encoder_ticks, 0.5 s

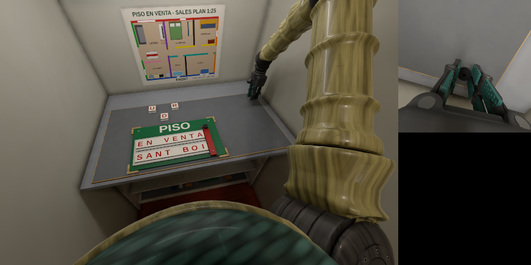R joints 132 33 -17 79 -11 -46 71, 735 -701 73, 0 0 -100, 98 -17 0, 25. Torso joints 633. Head -25 48. Camera 122 -35 650, 61 -28 -74, -42 -91 0
3551,2426,1855,2945,1925,1525,2860,25,633,1764,2595

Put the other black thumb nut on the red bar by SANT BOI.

3665,2384,1853,3176,1834,1629,2742,19,633,1764,2594
